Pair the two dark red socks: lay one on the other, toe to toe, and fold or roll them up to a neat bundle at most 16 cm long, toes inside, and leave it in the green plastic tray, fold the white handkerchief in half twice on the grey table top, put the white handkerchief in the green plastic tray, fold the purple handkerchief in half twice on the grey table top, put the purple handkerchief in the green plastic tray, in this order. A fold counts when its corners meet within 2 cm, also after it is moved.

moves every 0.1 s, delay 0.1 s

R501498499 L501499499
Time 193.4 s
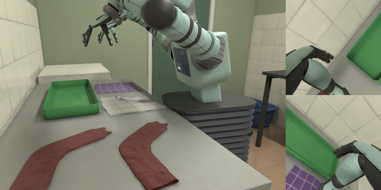C515 R450506569500600500402500482081t513490603i518589604m503590605e517480632 L456505468500600500598500518080t513510603i518411604m503410605e513482409

B499502500
B497509499
R503498499 L503498499 B494518497
B491526495
R504496495 B489534494
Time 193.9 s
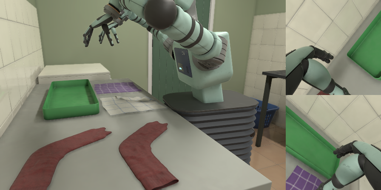C515 R453506566500600500402500482081t513490603i518589604m503590605e519480628 L458505465500600500598500518080t513510603i518411604m503410605e515482405

B487542494
B484548493
B482554491
B481558490
B480561490
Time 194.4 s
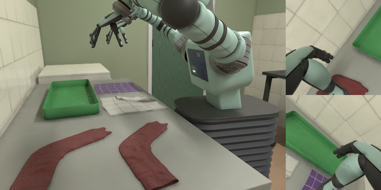C515 R467506545500600500401500485081t513490603i518589604m503590605e534480608 L470505444500600500599500515080t513510603i518411604m503410605e524482385

B479564490
B479565490
B479565490
B479563490
B480561491
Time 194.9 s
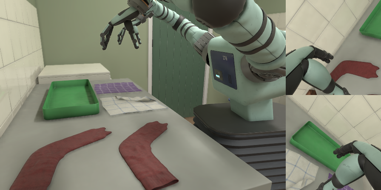C515 R486506516500600500401500489081t513490603i518589604m503590605e555480577 L485505415500600500599500511080t513510603i518411604m503410605e536482355

B482557491
B483552492
B485546493
B487539494
B489531495
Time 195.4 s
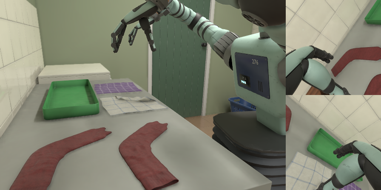C515 R501506492500600500400500492081t513490603i518589604m503590605e572480550 L496505391500600500600500508080t513510603i518411604m503410605e545482328

B492523496
B495515497
B498507499
hold
hold
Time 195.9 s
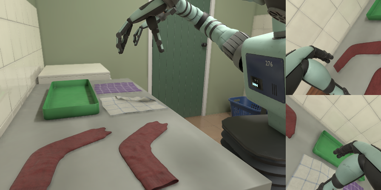C515 R505506484500600500400500493081t513490603i518589604m503590605e578480539 L499505383500600500600500507080t513510603i518411604m503410605e549482318

hold
hold
hold
hold
hold
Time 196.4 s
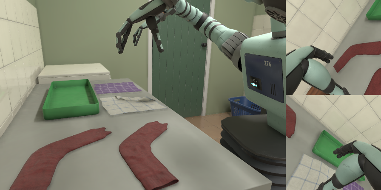C515 R505506485500600500400500493081t513490603i518589604m503590605e578480540 L499505384500600500600500507080t513510603i518411604m503410605e549482318

hold
hold
hold
R500504499e492512501 L501505499e503496499
R499513499e485527502 L499513499e506495498
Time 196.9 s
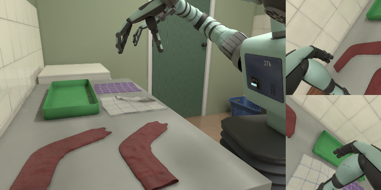C515 R505506485500600500400500493081t513490603i518589604m503590605e578480539 L499506384500600500600500507080t513510603i518411604m503410605e549482318

R499517500500500499500e484535503 L499516499500500499500e504501499
R501513500e486533502 L500512500e504502499
R503503499500500501500e490523501 L503503499500500501500e506496499
R505496499e494510501 L505496499e505495500
hold
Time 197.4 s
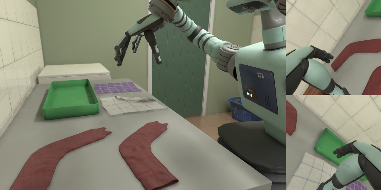C515 R504513485501600500400501493081t513490603i518589604m503590605e572495541 L498512384500600500600500507080t513510603i518411604m503410605e552480317

hold
R500499499
hold
R500499498
R502499495497500499500
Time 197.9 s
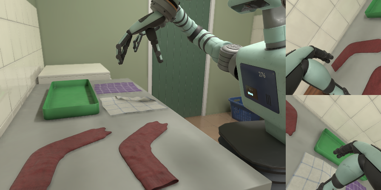C515 R505512485500600500400500493081t513490603i518589604m503590605e572496541 L499512384500600500600500507080t513510603i518411604m503410605e553479318

R504500491493501498500
R505501486488502497500
R505502480483503495500
R506501475478505493500
R508499470473507490500e501500500
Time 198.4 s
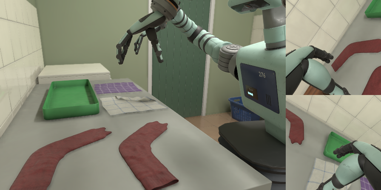C515 R507514477506597478400506496081t513490603i518589604m503590605e572496541 L499512384500600500600500507080t513510603i518411604m503410605e553479317

R511495466468509486500e502499500
R512489463464511482500e501501501
R511483463460514478500e501502501
R508475465455518472500e502502501
R503468470452520466500
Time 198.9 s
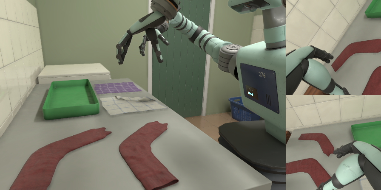C515 R512507456521557421408539503081t513490603i518589604m503590605e573496542 L499512384500600500600500507080t513510603i518411604m503410605e553479317

R497462477450522461500
R489459487448524455500
R480460499446525450500
R470465511444526445500
R462475523443526442500
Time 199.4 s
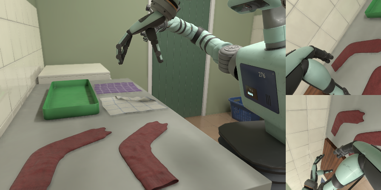C515 R504484449483459411462587467081t513490603i518589604m503590605e576498543 L499512384500600500600500507080t513510603i518411604m503410605e553479317

R458489534443525440500
R458506542442525440500
R462521546442527441500
R469536547444528443500
R479548546446529446500
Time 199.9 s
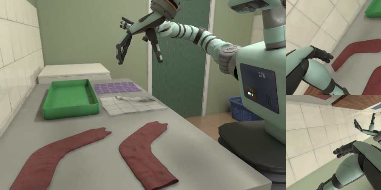C515 R480487472404474494501521402081t513490603i518589604m503590605e578498544 L499512384500600500600500507080t513510603i518411604m503410605e553479317

R490555542448530450500
R501558536452531453500
R511557530457532457500
R518553523463531461500
R523547518468530466500
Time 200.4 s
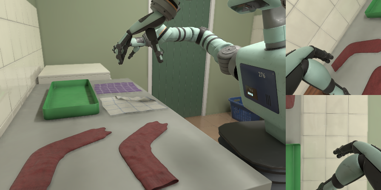C515 R479521494433570525436462433081t513490603i518589604m503590605e581498544 L499512384500600500600500507080t513510603i518411604m503410605e553479317

R526541513473529469500
R526533509478526473500
R524526506483522478500
R521520504488518482500
R517514502492513486500
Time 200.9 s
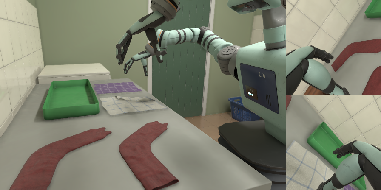C515 R493542499486599506402487487081t513490603i518589604m503590605e582498544 L499512384500600500600500507080t513510603i518411604m503410605e553479317

R512508501495509491500
R507503500497505495500
hold
hold
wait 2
R502497499
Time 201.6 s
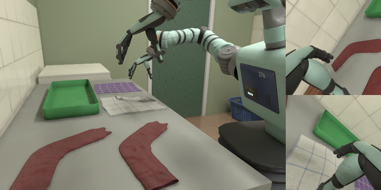C515 R498546500499600500400499499081t513490603i518589604m503590605e582498544 L499512384500600500600500507080t513510603i518411604m503410605e553479317

R502496499
hold
hold
R501498498 L501499499m500501500
R498499492t500506501i500494501m500494500 L496502497t500494501i500506501m500506500
R495500484500501501500t500511501i500489501m500488500 L490507493t500489501i500511501m500512500
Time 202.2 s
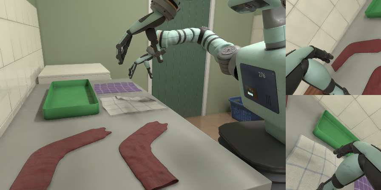C515 R498545500499600500400499499081t513490603i518589604m503590605e582498544 L499512384500600500600500507080t513510603i518411604m503411605e553479317

R491501474500503501500t500511501i500488501m500488500 L482513489500499500500t500488501i500512501m500512500
R487502464500503500500t500512500i500489500m500488500e457515491 L475518486t500488500i500511500m500512500
R482503454500504500500t500511500i500489500m500488500e445517483 L467524482500498501500t500489500i500511500m500512500
R479503447500505500500t500511500i500490500m500489500 L462528479t500493500i500506500m500507500
R479504443500505500500t500508500i500496500m500497500 L460530477500498501500t500491500i500504500
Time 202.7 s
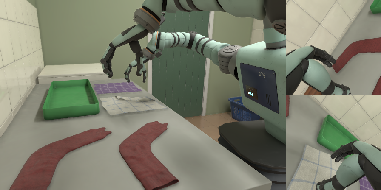C515 R492547484499600500400499504054t513506605i518572606m503573605e564505541 L487521378500600500600500509053t513494605i518428606m503428605e549487316

R479503442500505501500t500501500m500499500 L459531477500498501500t500499500m500502500
R478503442500505501500t500502500i500497500m500498500 L459531478500498502500t500498500i500502500
R478504442500505501500t501512498i500490498m500494499 L459530478500498502500t501487498i500510499m500506499
R479504443500505501500t500501500i500499500m500498500 L459529478t500499500i500502500m500502500
R480504445499505501500i500502500 L460529480500498502500t500493499i500505499m500504499
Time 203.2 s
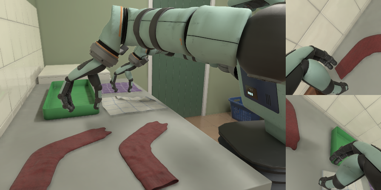C515 R479550452499600501401499514038t513514604i518564605m504566605e534511517 L464538366500600500599500513040t513486604i518434605m504433605e542501317

R482503452499504501500 L466525482t499505500i500497500m500499500
R486502461499504501500t500498500 L472520485500499502500
R490501472 L480514490
R494501482499501501500 L488508494500499501500
R498500492 L495502498
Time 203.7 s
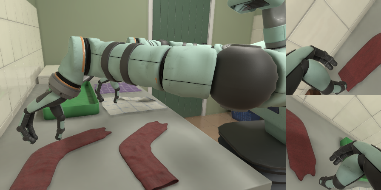C515 R469552428498600501402498522040t513513605i518566605m503565605e522513492 L446552357499600500599501515039t513486604i518435605m504434605e536511324

hold
R501498501500500500500 L501498501
hold
hold
hold
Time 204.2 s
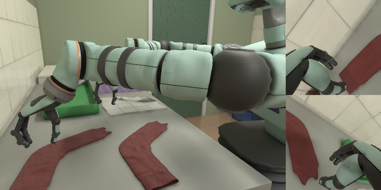C515 R468553425498600501402498522040t513513604i518566605m503565605e522513490 L444553356498600500599502515040t512487604i518435605m504434605e535512325

hold
L502497502
R501499502 L503496502
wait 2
R501499500 L501499500
R499504499 L499504499
